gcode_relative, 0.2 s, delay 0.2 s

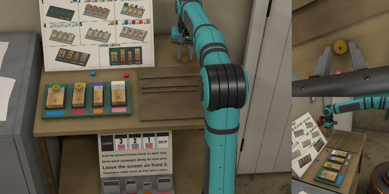R 732 -193 28, 0 0 -100, 43 90 0, 34. Camera -591 485 1211, 68 -26 -69, -37 -93 -1

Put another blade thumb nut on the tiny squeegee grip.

G91 G1 X0.0 Y-0.9 Z-0.8
